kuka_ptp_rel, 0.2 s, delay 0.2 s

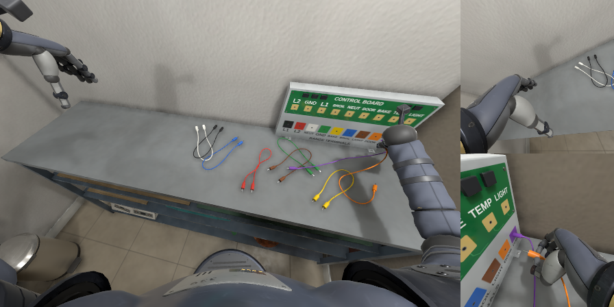R joints 13 52 3 88 7 -84 113, 518 -657 105, 52 -17 -84, -32 -95 -1, 1, tips 17 34 106, 18 57 109, 7 45 63, -10 43 56, -22 42 51. L joints 74 63 -32 107 72 -104 30, 507 366 388, 0 0 -100, -100 0 0, 96, tips 15 12 123, 21 -106 124, 4 -106 125, -13 -107 122, -28 -104 102. Torso joints 751. Base. Head -2 52. Camera 126 -3 596, 62 -2 -79, -3 -100 0

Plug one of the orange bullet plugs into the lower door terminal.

R: PTP_REL {A1 3.14, A2 -1.46, A3 -1.84, A4 -4.82, A5 -1.14, A6 2.80, A7 -0.80}
R: GRIP(0.0)
